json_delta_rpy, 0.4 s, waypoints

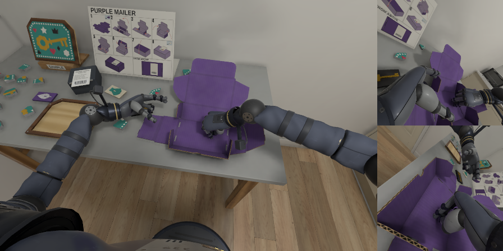R 508 -2 16, 18 0 -98, 4 100 1, 0, tips 14 50 115, 24 43 123, 4 49 124, -10 42 60, -21 40 54. L 517 201 116, -5 -98 -19, -99 2 14, 96, tips 15 12 123, 23 -105 125, 6 -106 126, -10 -40 66, -22 -39 59. Base. Camera 120 14 602, 58 11 -81, 19 -98 0

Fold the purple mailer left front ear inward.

{"right": {"position": {"x": -1.3, "y": -1.4, "z": -9.7}, "rotation": {"roll": -0.4, "pitch": 0.3, "yaw": 0.0}, "grip": 0.01, "thumb": {"thumb_x": -5.0, "thumb_y": -8.6, "thumb_z": 3.7}, "index": {"index_x": 4.8, "index_y": 9.1, "index_z": 3.0}, "middle": {"middle_x": 0.3, "middle_y": 4.7, "middle_z": 2.1}, "ring": {"ring_x": -0.1, "ring_y": -0.1, "ring_z": 0.1}, "little": {"little_x": 0.5, "little_y": 0.1, "little_z": 0.0}}, "left": {"position": {"x": 30.8, "y": -29.6, "z": -4.4}, "rotation": {"roll": 0.0, "pitch": -3.9, "yaw": 0.0}, "grip": 0.76, "thumb": {"thumb_x": 0.1, "thumb_y": -17.7, "thumb_z": 1.4}, "index": {"index_x": -0.1, "index_y": 16.3, "index_z": 1.0}, "middle": {"middle_x": 0.0, "middle_y": 15.6, "middle_z": 0.0}, "ring": {"ring_x": 0.0, "ring_y": 0.0, "ring_z": -0.1}, "little": {"little_x": 0.3, "little_y": -0.1, "little_z": 0.0}}}
